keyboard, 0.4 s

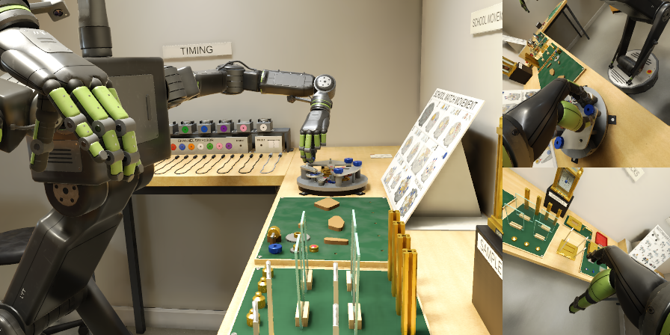R -177 90 472, 0 100 0, 93 0 -36, 96, tips 15 -12 123, 21 106 124, 4 106 125, -13 107 122, -28 104 102. L 161 276 1362, 0 100 0, 43 0 90, 21, tips 14 -28 125, 25 -63 126, 7 -64 125, -10 -43 56, -22 -42 51. Base. Camera 344, -1 21 98, 100 5 0

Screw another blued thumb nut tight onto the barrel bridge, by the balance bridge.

R> a1 w1 L> w1 q40 z4 index 0 -1 0 ring 0 0 3 little 0 1 4
